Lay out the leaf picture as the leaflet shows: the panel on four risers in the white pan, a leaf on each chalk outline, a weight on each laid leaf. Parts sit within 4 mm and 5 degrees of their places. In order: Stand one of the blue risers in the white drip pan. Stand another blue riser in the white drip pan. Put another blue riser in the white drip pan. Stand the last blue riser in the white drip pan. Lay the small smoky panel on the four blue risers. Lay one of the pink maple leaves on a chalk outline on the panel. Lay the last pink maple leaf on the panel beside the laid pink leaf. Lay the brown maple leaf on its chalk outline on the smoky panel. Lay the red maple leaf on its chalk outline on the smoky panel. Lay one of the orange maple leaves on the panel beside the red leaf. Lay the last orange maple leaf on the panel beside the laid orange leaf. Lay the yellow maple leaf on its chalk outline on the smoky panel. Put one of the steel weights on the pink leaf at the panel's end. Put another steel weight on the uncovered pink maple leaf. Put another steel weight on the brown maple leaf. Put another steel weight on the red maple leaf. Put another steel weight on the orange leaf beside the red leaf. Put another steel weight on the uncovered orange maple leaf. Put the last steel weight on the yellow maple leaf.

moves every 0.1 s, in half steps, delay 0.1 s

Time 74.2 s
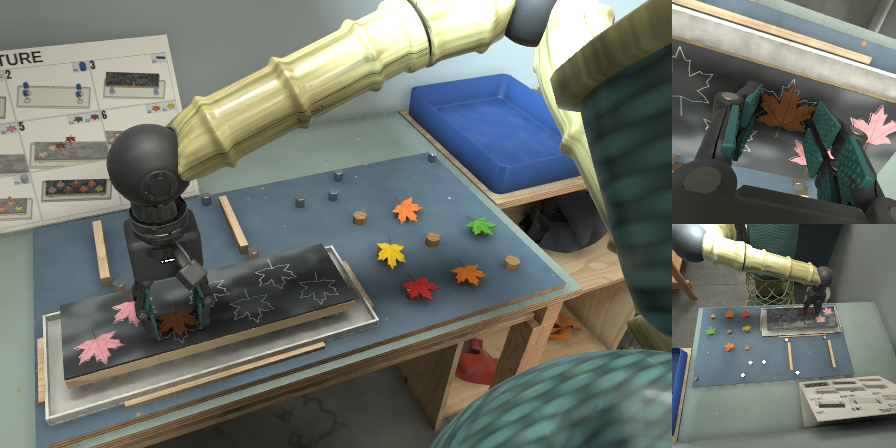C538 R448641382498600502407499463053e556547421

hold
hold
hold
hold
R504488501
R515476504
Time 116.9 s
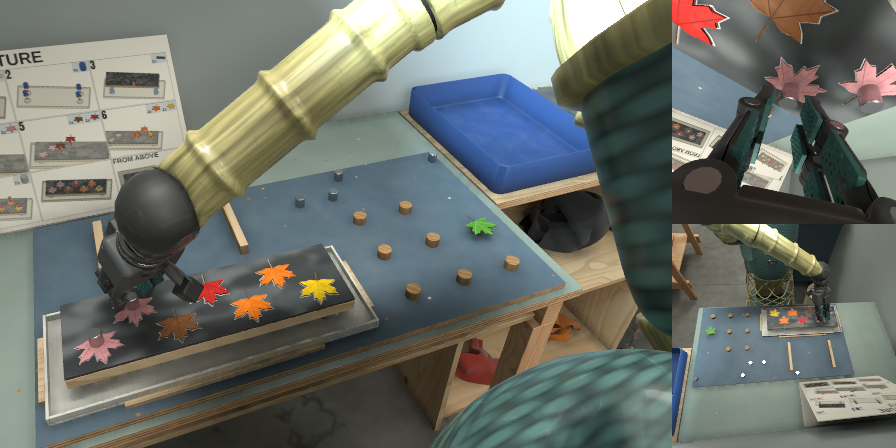C538 R430636390460583539430499429028e550526403

R501470508
R505462534498502498500
R509466563498506498506
R511486589496510499500
R512506599495510497500
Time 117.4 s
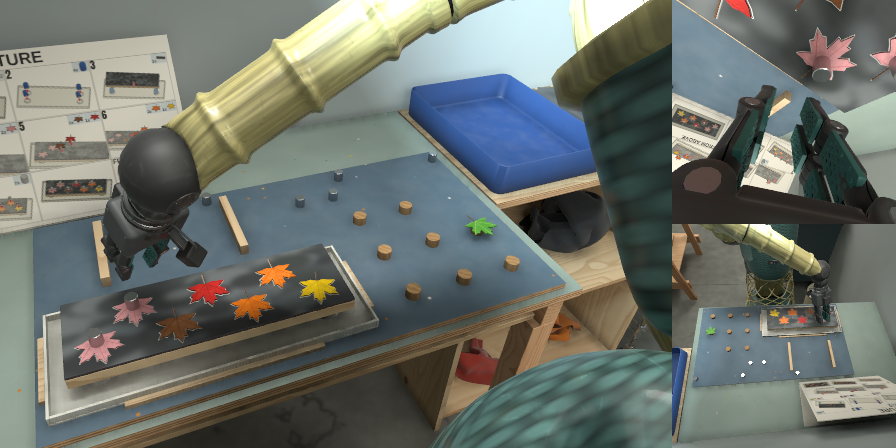C538 R432629403463584538427499432034e558526406

R513516605495510497500
R513518605497510496500
R513516605497510496500
R513516605497510496500
R515516605495510497500
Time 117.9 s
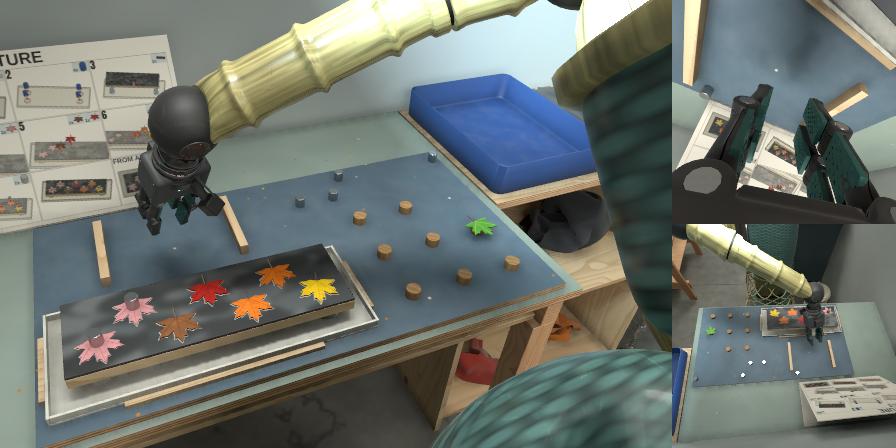C538 R436634432470588538421499439034e564535416

R515518605495512497500
R515516605497512496500
R513516603497510496500
R512514599497510496500
R513516589498508498500
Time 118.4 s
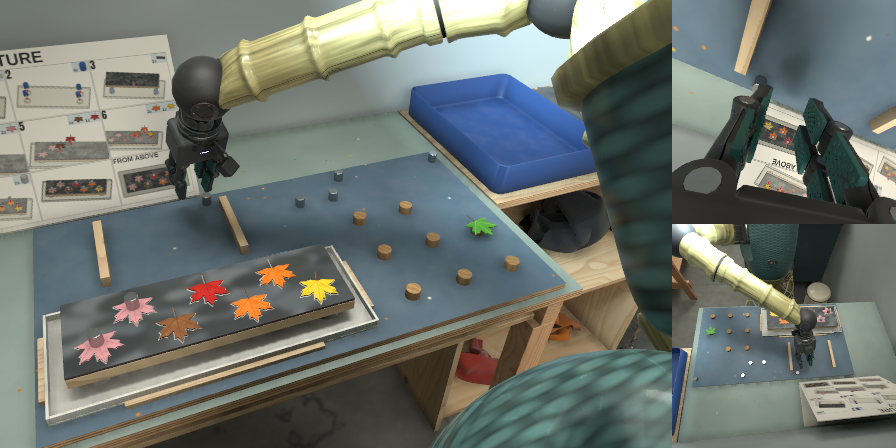C538 R440639461477590536415500448034e565546423

R508522559500506498500
R504522528
R499514506
hold
hold
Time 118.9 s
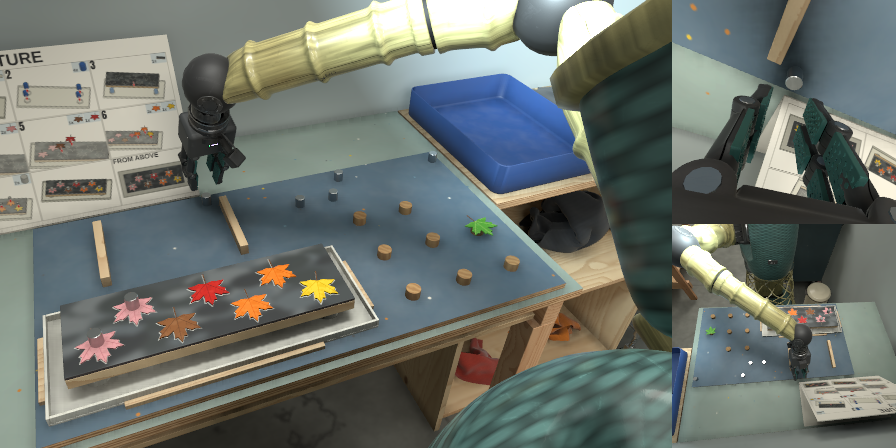C538 R441643469479591536414500450034e565551426

hold
hold
R500504498500494500500
R499510496500486500500
R499522496500484502500
R499530496500484502500
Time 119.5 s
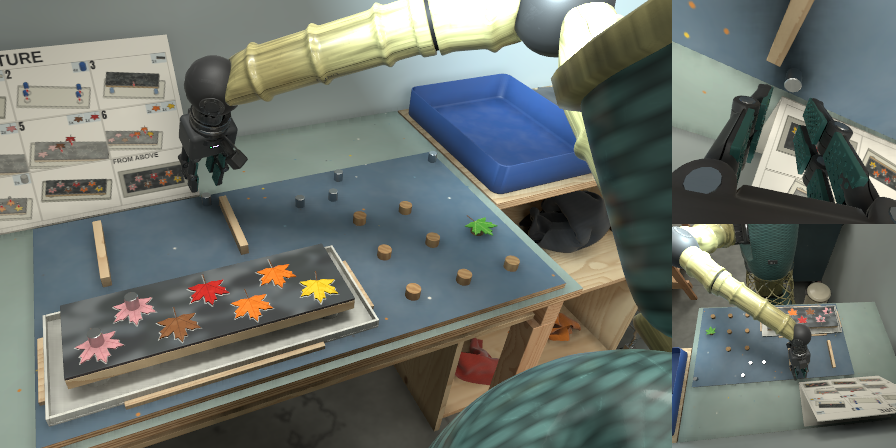C538 R441645469477591535417500444034e567553427

R497528496500490500500
R499520496
R500508498
hold
hold
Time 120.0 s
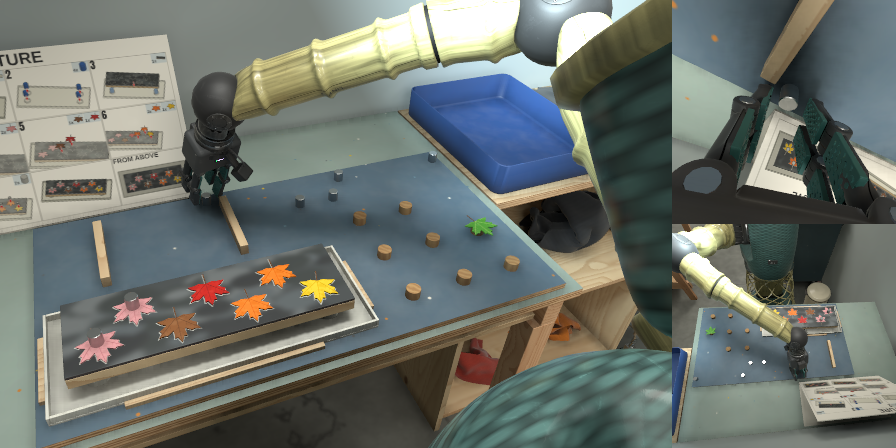C538 R441650468474591534420500439034e567555428

R500500498500498500476
hold
R500500500500500500500
hold
hold
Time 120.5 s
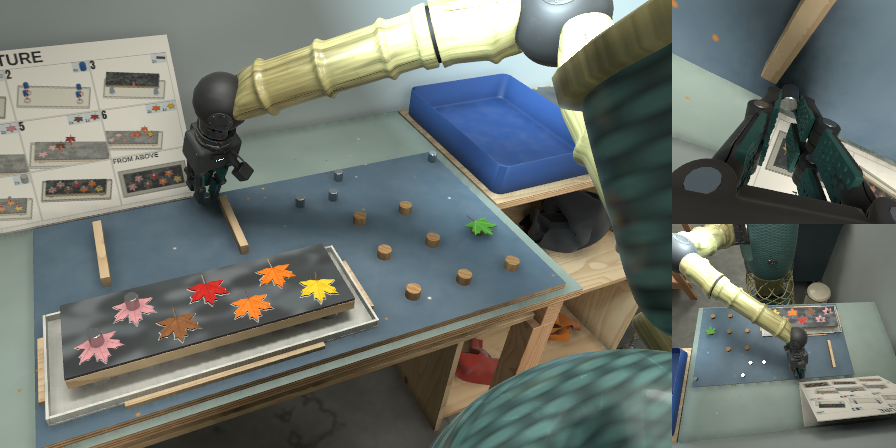C538 R441650468474591533421500439017e567555428

hold
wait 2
R500486498
R499472494
R500454474
R503446449
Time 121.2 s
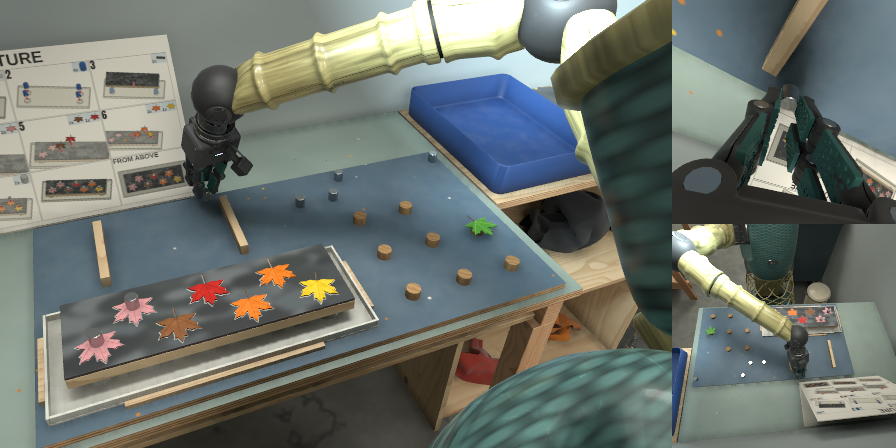C538 R441644466474591533421500439017e568552427

R507458422
R507476404
R506486400
R506488398
R505488396
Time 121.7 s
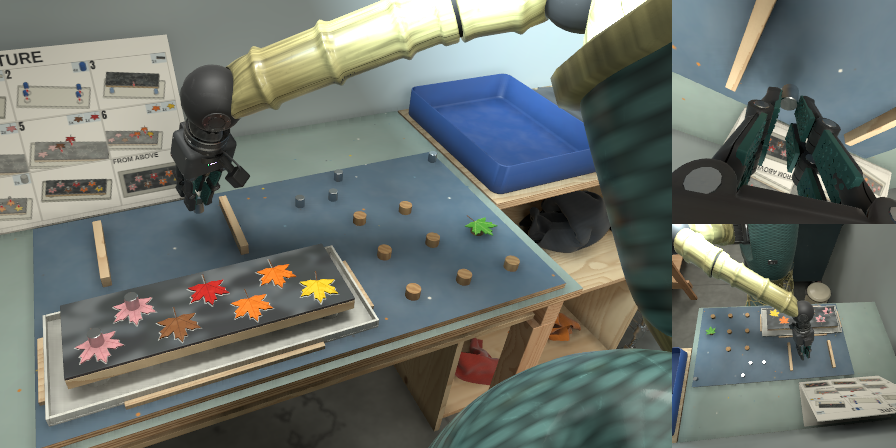C538 R443637441474590534421500439017e570540421

R505488396
R508490398496500499500e490462471
R508488398
R505488396
R505488396
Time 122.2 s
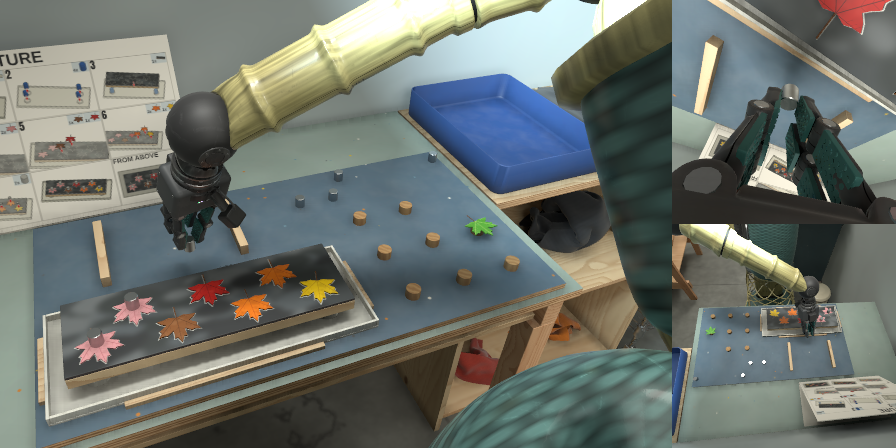C538 R445633412473591533421499439017e567529412

R506488398
R506488400
R507496406
R505506419
R503518451
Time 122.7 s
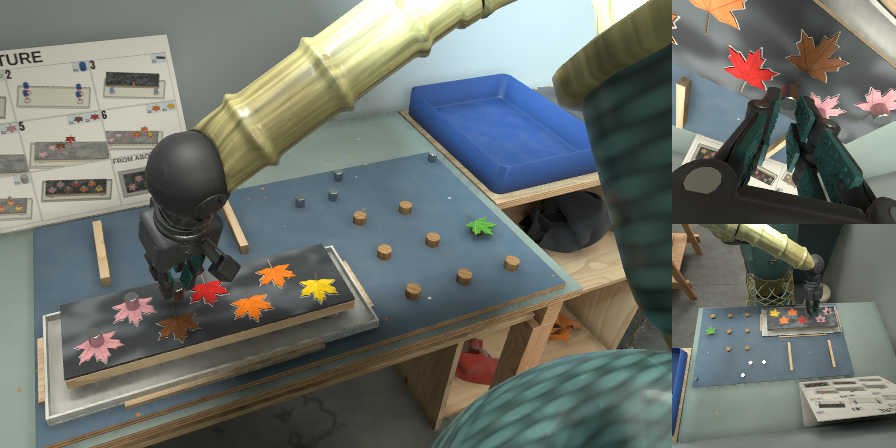C538 R446632386474590534421499439017e560521403

R501524482
R499518496
hold
hold
hold
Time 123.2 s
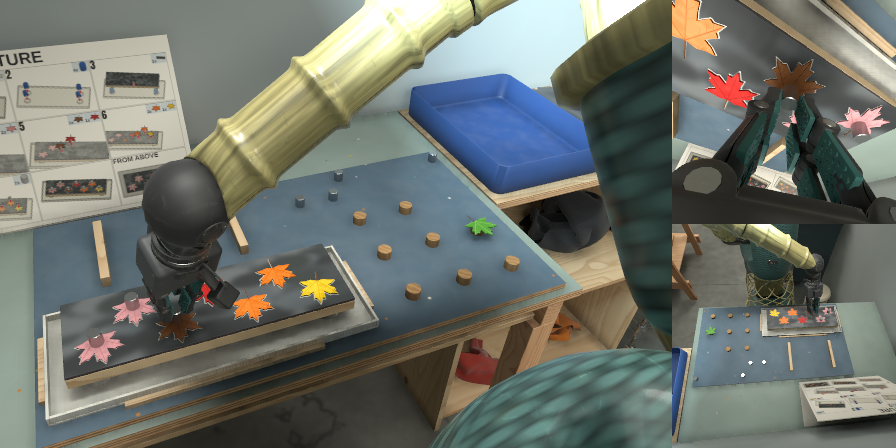C538 R446635384474591533421499439017e558522403

R500504502
R500508502500500502500
R498508500
R500504500500500500511
R500502500
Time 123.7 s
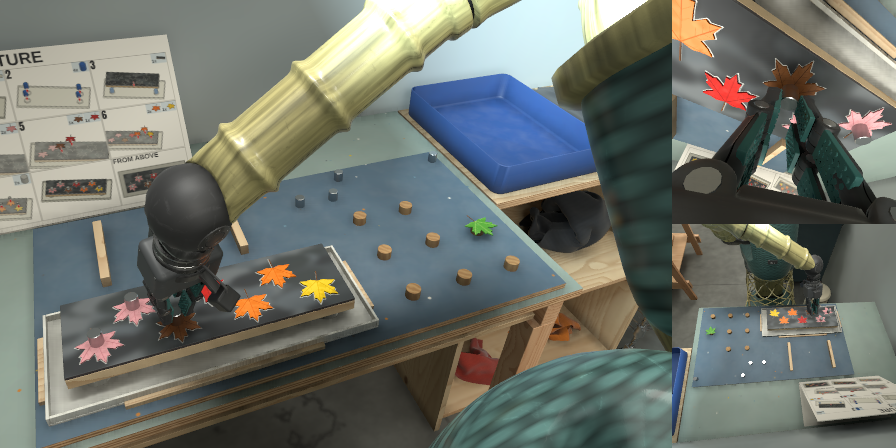C538 R446637384473590533421499439018e558522403

hold
hold
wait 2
R500486500
R503470506
R515462532496500499500
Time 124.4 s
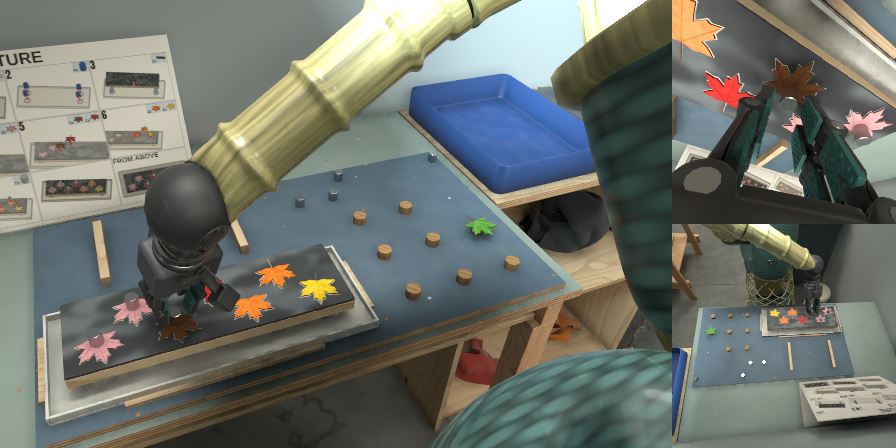C538 R446635384473591533421499439028e560521403

R529466559493500495506
R538488581491500491500
R543508591489500492500
R544516597489500492500
R546518596491500491500
